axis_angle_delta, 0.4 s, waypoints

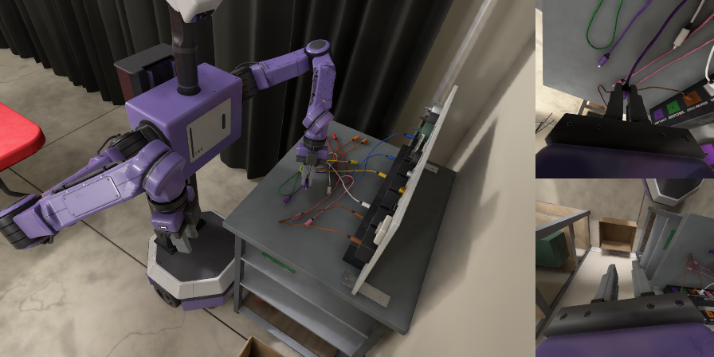R 382 -358 1073, 14 6 -99, -39 92 0, 27. L 442 113 910, 16 -26 -95, 90 44 3, 12. Base. Camera 700 -607 1674, -34 61 -72, 82 56 8

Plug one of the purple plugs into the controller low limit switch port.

right position: 0.0 0.0 0.0
left position: 1.9 -6.5 -1.9; rotation: -0.07 -0.08 1.00 55.9; gripper: 0.0
base: 0.0 0.0 0.0
